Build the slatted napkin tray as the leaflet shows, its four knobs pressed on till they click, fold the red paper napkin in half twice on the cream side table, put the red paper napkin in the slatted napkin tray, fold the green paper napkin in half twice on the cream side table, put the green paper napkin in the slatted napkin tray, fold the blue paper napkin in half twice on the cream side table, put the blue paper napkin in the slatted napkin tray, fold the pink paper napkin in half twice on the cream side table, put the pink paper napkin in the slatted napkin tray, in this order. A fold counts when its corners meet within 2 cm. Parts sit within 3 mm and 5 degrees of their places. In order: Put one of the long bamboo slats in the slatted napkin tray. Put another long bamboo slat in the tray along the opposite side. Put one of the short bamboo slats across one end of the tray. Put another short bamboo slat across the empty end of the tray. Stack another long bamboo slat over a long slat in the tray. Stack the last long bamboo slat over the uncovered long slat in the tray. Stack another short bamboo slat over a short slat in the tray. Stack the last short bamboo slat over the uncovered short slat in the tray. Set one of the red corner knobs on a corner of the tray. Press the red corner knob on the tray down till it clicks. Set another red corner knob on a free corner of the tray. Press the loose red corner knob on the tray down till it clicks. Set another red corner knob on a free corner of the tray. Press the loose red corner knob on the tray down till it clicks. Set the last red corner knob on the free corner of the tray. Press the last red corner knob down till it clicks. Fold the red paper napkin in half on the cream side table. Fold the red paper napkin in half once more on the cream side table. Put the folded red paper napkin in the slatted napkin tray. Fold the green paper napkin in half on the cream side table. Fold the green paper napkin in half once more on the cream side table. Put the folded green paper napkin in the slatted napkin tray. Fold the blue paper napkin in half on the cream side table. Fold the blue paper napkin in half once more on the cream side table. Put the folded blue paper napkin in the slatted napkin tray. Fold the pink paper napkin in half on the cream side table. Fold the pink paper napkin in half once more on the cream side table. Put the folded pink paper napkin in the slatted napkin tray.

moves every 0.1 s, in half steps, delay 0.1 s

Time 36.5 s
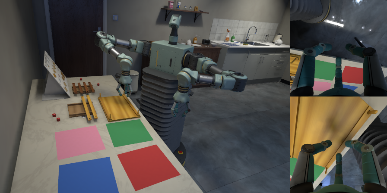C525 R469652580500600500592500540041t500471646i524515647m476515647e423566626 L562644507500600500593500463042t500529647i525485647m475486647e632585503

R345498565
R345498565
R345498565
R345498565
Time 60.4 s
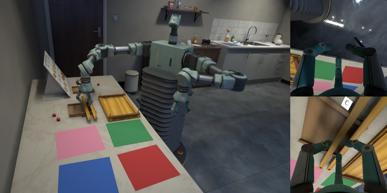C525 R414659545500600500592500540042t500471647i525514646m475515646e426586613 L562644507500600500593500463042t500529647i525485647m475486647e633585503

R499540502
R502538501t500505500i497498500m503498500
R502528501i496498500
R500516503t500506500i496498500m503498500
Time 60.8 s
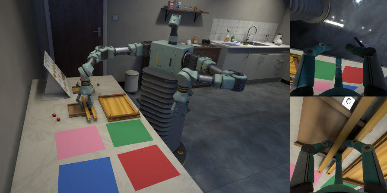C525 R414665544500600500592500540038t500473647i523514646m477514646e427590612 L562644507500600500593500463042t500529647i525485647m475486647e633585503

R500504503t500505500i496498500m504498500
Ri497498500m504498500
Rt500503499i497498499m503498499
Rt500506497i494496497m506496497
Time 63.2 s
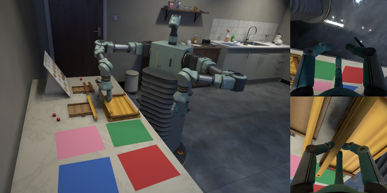C525 R445656553500600500592500539020t500479647i513510645m487511644e424580618 L562644507500600500593500463042t500529647i525485647m475486647e632585503

Rt500505498i500497499m499497500
R498504503t500504499i502498500m497498501
R498512503t500503499i503499500m496498501
R498520503t500503499i503499501m496499501
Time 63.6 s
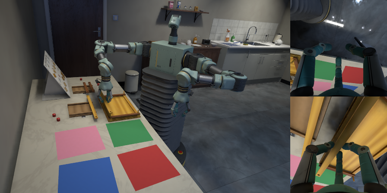C525 R445657553500600500592500539023t500478647i514511645m485511645e424580618 L562644506500600500593500463042t500529647i525485647m475486647e632585503

R499526502t500503499i503499501
R500532503t500502499i503499501m497500501
R500534503
R500528503
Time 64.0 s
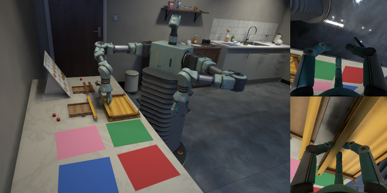C525 R444662553500600500592500539026t500478647i517512646m483512646e424584618 L562644506500600500593500463042t500529647i525485647m475486647e632585503

Ri499499499m501499499
Rt500503499i497498499m503498499
Rt500504498i496498498m504498498
Rt500505498i496497498m504497498
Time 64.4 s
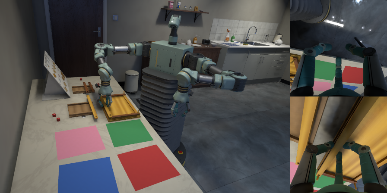C525 R444664553500600500592500539025t500478647i516511646m484512646e424585618 L562644507500600500593500463042t500529647i525485647m475486647e632585503

hold
Rt500502500i499499500m501499500
R500500503t500499500i501500500m499500500
R500486503t500498500i502501501m498501501
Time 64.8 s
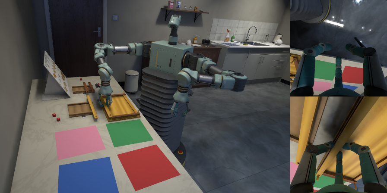C525 R444664553500600500592500539024t500478647i515512645m485512645e424585618 L562644506500600500593500463042t500529647i525485647m475486647e632585503

R500462503t500497499i503501500m496502500
R483438500t500496500i504502500m495502500
R451426496t500494500i506503500m494502500
R412440492i506502501m495501501
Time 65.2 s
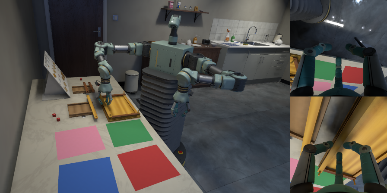C525 R442657553500600500592500540034t500473647i519514645m480514645e424581619 L562644506500600500593500463042t500529647i525485647m475486647e632585503

R378468487500498500500i505501501m496501501
R384504489i504500501m497500501
R418532494
R460538497
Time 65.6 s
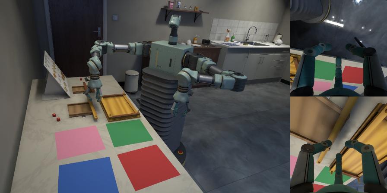C525 R424655551500600500592499540041t500471647i524514646m476514646e423582620 L562644506500600500593500463042t500529647i525485647m475486647e632585503

R487526500
hold
hold
hold
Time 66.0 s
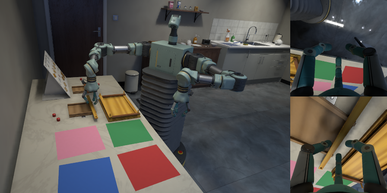C525 R422659550500600500591500540042t500471647i525514647m476514647e423585620 L562644507500600500593500463042t500529647i525485647m475486647e633585503

hold
R503514502
R503528502
R503540502
R502538501498500499500t500504500i497498500m503498500
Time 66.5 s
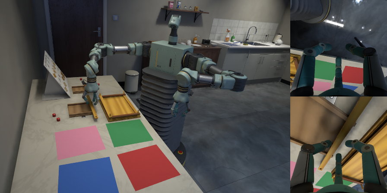C525 R423662551500600500591500540042t500471647i525514647m476514647e424587619 L562644507500600500593500463042t500529647i525485647m475486647e633585503

R500528503t500505500i496497500m504498500
R500516503t500505500m504498500
Rt500505500i496498500m504498500
Rt500503499i497498499m503498499
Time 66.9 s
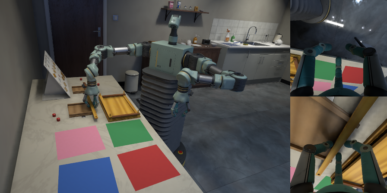C525 R422666550500600500591500540033t500476647i521512647m479512647e424590619 L562644507500600500593500463042t500529647i525485647m475486647e633585503

Rt500506498i492496497m508495497
Rt500509496i489494495m511493495
Ri491494496m509494496
Rt500509496
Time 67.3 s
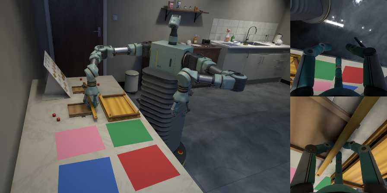C525 R422667550500600500591500540021t500478646i513510644m486510644e424590619 L562644507500600500593500463042t500529647i525485647m475486647e633585503

Rt500509497i495495497m505495497
Rm505495497
R502486501
R502468501
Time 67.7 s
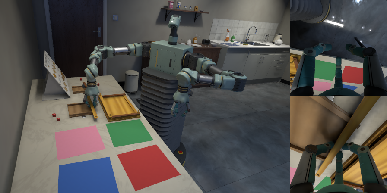C525 R422667550500600500591500540020t500479646i512510644m487510644e424590619 L562644507500600500593500463042t500529647i525485647m475486647e633585503

R509442504t500508497i497495498m503495498
R523418509t500507497e495448506
R552418521i498496499m502496499e495442514
R592440533e496448512
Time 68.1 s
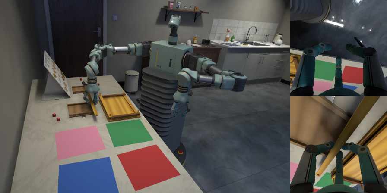C525 R426656551500600499592500540020t500478646i512510644m488510644e423582621 L562644507500600500593500463042t500529647i525485647m475486647e633585503

R626472546t500506498i499496499
R646490551m501496499
R652496553i499497499
R655496553t500505498i500497500m500497500
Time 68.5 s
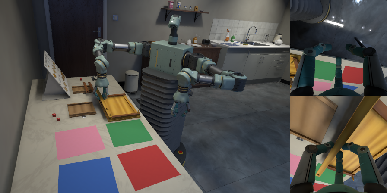C525 R444652557500600499591501540020t500478647i513510644m487510644e423577623 L562644507500600500593500463042t500529647i525485647m475486647e633585503

R655498553i501498500
R655498553t500504498m499498500
R648498552501502498500i501498500m499498500
R642500550t500503499i502498500m498498500
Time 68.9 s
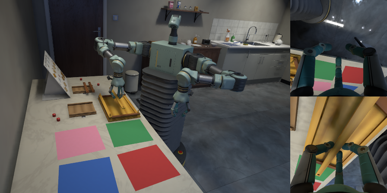C525 R470652566500600499591501540021t500478646i513510645m487510645e426574615 L562644507500600500593500463042t500529647i525485647m475486647e632585503

R615506540t500504499i501498500m499498500
R576520529t500505498i499497499m501497499
R538526516
Rt500506498
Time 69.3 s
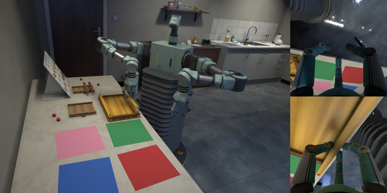C525 R488655572500600500592500540021t500478646i513510644m487510645e431574606 L562644506500600500593500463042t500529647i525485647m475486647e632585503

hold
Rm501496499
hold
Rm501497499
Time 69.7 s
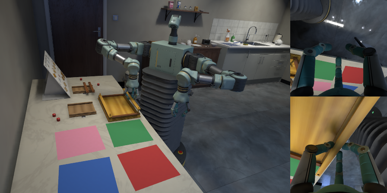C525 R488656572500600500592500540021t500478647i513510644m487510645e431575605 L562644506500600500593500463042t500529647i525485647m475486647e632585503

R500498503t500505499i500497500m500498500
R498506503m499498500
R498512503t500504498i501498500
R498520503t500503498i502498500m498498500
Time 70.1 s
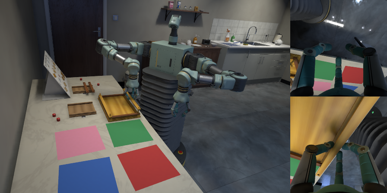C525 R488657572500600500592500540021t500478647i513510645m487510645e430576605 L562644506500600500593500463042t500529647i525485647m475486647e632585503

R499524502t500503499i503499501m498499501
R500532503m497499501
R500536503t500504499i500498500m500498500
R500528503m500498499
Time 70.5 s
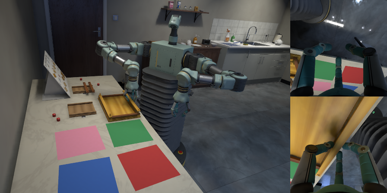C525 R488661572500600500592500540024t500478647i515511646m485511646e430580605 L562644506500600500593500463042t500529647i525485647m475486647e632585503

Rt500503499i500498500m499498500
Rt500502499i501499500m499499500
Ri502499500m498499500
hold
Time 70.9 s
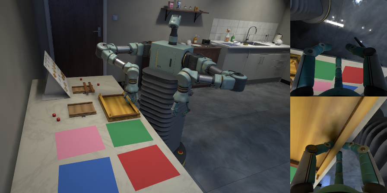C525 R488664572500600500592500540024t500478647i515511646m485511646e431582605 L562644506500600500593500463042t500529647i525485647m475486647e632585503

Rm498499500
R500498503t500501500i502500501m497499501
R500500503t500498500i505501501m495501501
R500488503t500495500i508503501m492503501
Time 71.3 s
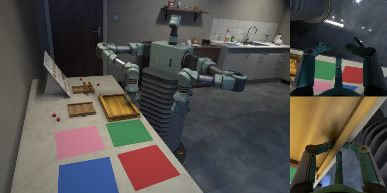C525 R488664572500600500592500540029t500476647i519512646m481512646e431582605 L562644506500600500593500463042t500529647i525485647m475486647e632585503

R499464504t500494499i508503500m493503500
R483440513
R455426527t500498500
R417436548
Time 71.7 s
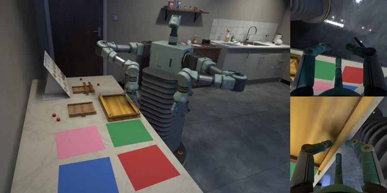C525 R486657573500600500592500540041t500471646i525514646m476514646e429576608 L562644506500600500593500463042t500529647i525485647m475486647e632585503

R382458569
R358482584
R348496591
R344498593
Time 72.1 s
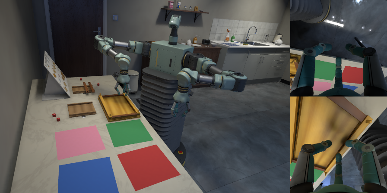C525 R462652587501600500592499540042t500471647i525514646m475514646e420574636 L562644507500600500593500463042t500529647i525485647m475486647e632585503

R343498591
R345498592500498503500
R345498592
R344498593
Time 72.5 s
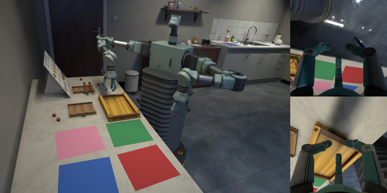C525 R439652600500600500592500540042t500471647i525514646m475514646e419578666 L562644507500600500593500463042t500529647i525485647m475486647e632585503

R343498591
R343498591
R343498591
R350502588
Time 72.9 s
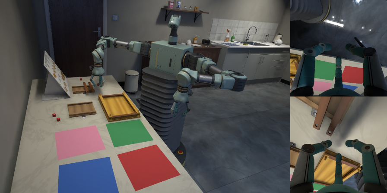C525 R413652615500600500592500540042t500471647i525514646m475514646e424581684 L562644507500600500593500463042t500529647i525485647m475486647e632585503

R358506584
R388518567
R428534544e498504499
R467538521e496502492
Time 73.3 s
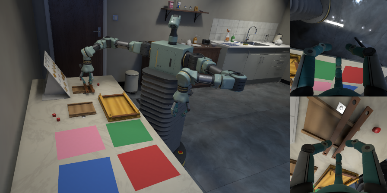C525 R392656627501600500592500540042t500471647i525514646m475514646e426583688 L562644507500600500593500463042t500529647i525485647m475486647e632585503

hold
hold
hold
hold
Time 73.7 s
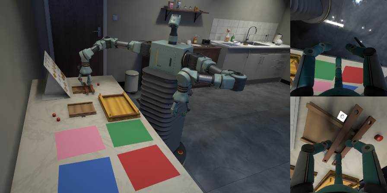C525 R391659628500600500591500540042t500471647i525514646m475514646e425583688 L562644507500600500593500463042t500529647i525485647m475486647e632585503

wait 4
R504496498
hold
hold
hold
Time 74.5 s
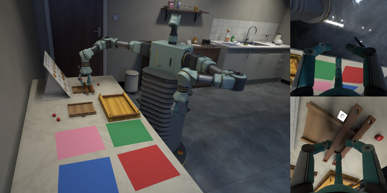C525 R392659627500600500591500540042t500471647i525514646m475514646e425583687 L562644507500600500593500463042t500529647i525485647m475486647e632585503

hold
R502512501
R503526500
R503538500
R503538500t500505500i497498500m503498500
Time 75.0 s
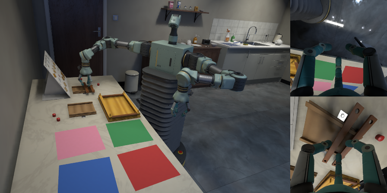C525 R392661627500600500591500540042t500471647i525514646m475514646e425584687 L562644507500600500593500463042t500529647i525485647m475486647e632585503

R502528501i496498500m504498500
R502516501t500505500m504498500
R502506501t500504500i496498500m504498500
Rt500503500i496498500m503498500
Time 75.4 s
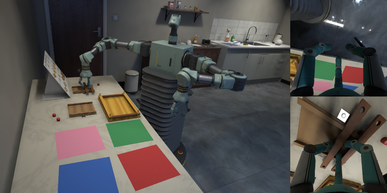C525 R392666627500600500591500540032t500477647i521512646m480512646e425585686 L562644507500600500593500463042t500529647i525485647m475486647e632585503

Rt500503499i497498499m503498499
Rt500506497i494496497m507496497
Rt500509496i491494495m510494495
Rm508494496
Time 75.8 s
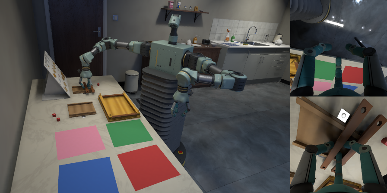C525 R392667627500600500591500540026t500479646i518511645m483511645e425585686 L562644507500600500593500463042t500529647i525485647m475486647e632585503

Rt500509497m506494497
Ri496495499m504494498
R503484502i497495499m503494498
R503462502t500509496
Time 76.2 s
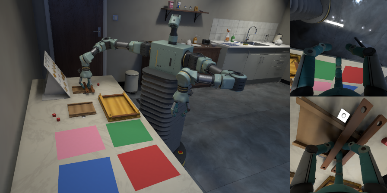C525 R392667627500600500591500540022t500479646i514511644m486510644e425585686 L562644507500600500593500463042t500529647i525485647m475486647e632585503

R510434493500504500500
R523414475500512500500t500507497i499495499m501495499
R548420446500524500500i500495499m500495499
R577446413500538500500e482478450
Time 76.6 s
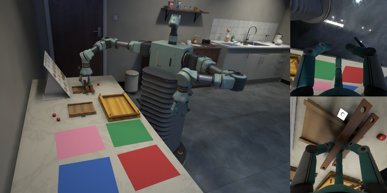C525 R394655624500600500594500535022t500479646i515510645m486510645e425582687 L562644507500600500593500463042t500529647i525485647m475486647e632585503

R602474386501550498500i501496499m500495499e474476421
R616490374501556498500e469476400
R619496369500558500500e471476384
R618496371500560500500t500508497i499495499m500494499e476474375
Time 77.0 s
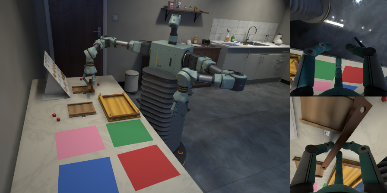C525 R411652604500600500600500507023t500479646i515510645m486510645e420579673 L562644507500600500593500463042t500529647i525485647m475486647e632585503

R618498371500560500500t500509496i499494498m501493498e482472360
R618498371498560499500e491474351
R618498371498560499500t500508497i496496498m505496497e503470338
R618498371498560499500e514472336
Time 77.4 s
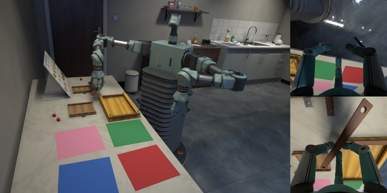C525 R430652583500600500597500474022t500478646i515510644m486510644e418574649 L562644507500600500593500463042t500529647i525485647m475486647e632585503

R618496371500560500500t500509497i495496498
R618496371500560500500m504494498
R618496371498560499500i496495498
R618498371498558499500t500507497i497496498m503495498
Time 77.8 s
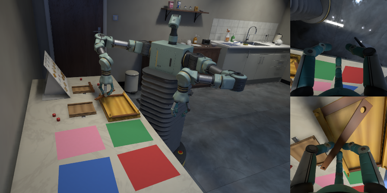C525 R447652564500600501585501447021t500479647i513511644m487510644e424569622 L562644506500600500593500463042t500529647i525485647m475486647e632585503

R617498372498558499500t500506497i499497499m502496499
R617498372498558499500t500505498i500497500m500497500
R614498376497558500500i501498500
R610498378497556500500t500505498m500497499
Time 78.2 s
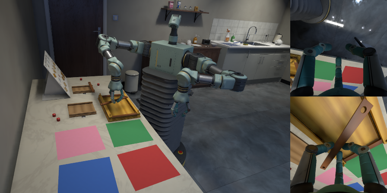C525 R466652542500600501563501422022t500479646i514511645m486511645e438567597 L562644506500600500593500463042t500529647i525485647m475486647e632585503

R591506401500546500500m500497499
R562520434498532499500t500504498m499498499
R531524468
R510518490497508500500t500505498i499497499m501497499
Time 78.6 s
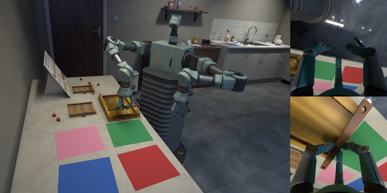C525 R481654526500600501541501409022t500478646i514511645m486511645e450569583 L562645506500600500593500463042t500529647i525485647m475486647e632585503

Rt500508497i497495498m504495498
Rt500509497i496495498m505494498
Ri495495498
Ri496495498
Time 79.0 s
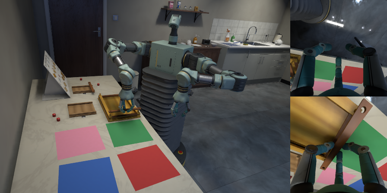C525 R481656525500600500539500408021t500479646i513511644m487510644e451569582 L562644507500600500593500463042t500529647i525485647m475486647e632585503

Rt500508497i498496498m503495498
Rt500506498i500497499m501497499
R498498506t500505498i502498500m499498500
R497498508t500504499i503498501m498498501
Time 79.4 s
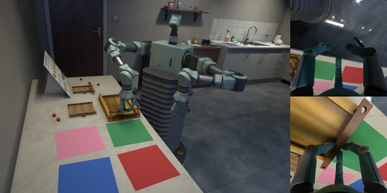C525 R481656525500600500539500408021t500479647i513511644m487511645e451569582 L562644506500600500593500463042t500529647i525485647m475486647e632585503

Ri503499501
Rm498498500
Rt500503499m497498500
Rt500502499i503499501m497499500
